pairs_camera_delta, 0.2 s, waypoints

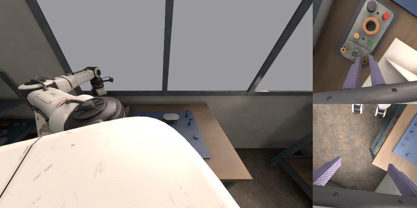R 347 101 137, 0 79 62, -34 -58 74, 128. L -362 23 761, 0 79 61, 62 48 -62, 21. Base. Head 70 38. Camera 586, 0 -79 -61

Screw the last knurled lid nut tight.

R: position x=+0 y=+0 z=+0 | L: position x=+0 y=+0 z=+0 rotation rx=+0.0 ry=-15.0 rz=-11.7 | base forward=+0 left=+0 turn_left=+0.0 | head pan=-0.1 tilt=+0.0
